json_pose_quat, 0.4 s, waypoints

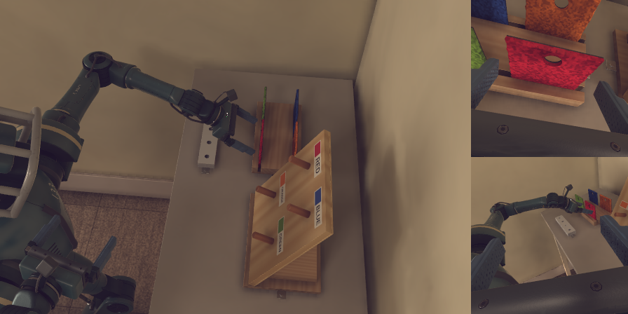R 257 -107 409, 26 96 -14, 96 -27 -5, 110. L 558 438 96, 82 1 -58, 0 -100 0, 110. Base. Camera 572 -624 1342, -3 62 -79, 100 8 2
{"right": {"position": [0.257, -0.107, 0.409], "rotation": [0.412, -0.612, -0.443, -0.510], "gripper": 0.110}, "left": {"position": [0.558, 0.438, 0.096], "rotation": [0.003, -0.888, -0.001, -0.461], "gripper": 0.110}, "base": [0.000, 0.000, 0.000]}

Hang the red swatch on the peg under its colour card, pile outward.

{"left": {"position": [0.579, 0.438, 0.082], "rotation": [0.003, -0.887, -0.001, -0.461]}}
